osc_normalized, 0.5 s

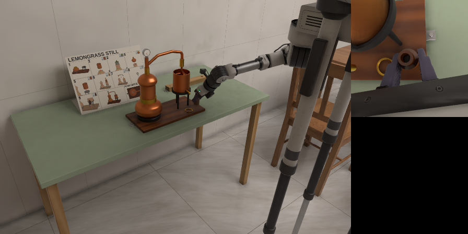R 727 52 784, 59 6 -81, 10 -100 0, 29. Base. Camera -253 1007 1493, 66 -55 -52, -63 -77 1

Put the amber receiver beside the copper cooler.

[-0.020, 0.138, -0.004, 0.000, 0.000, 0.000, 1.00, 0.000, 0.000, 0.000]
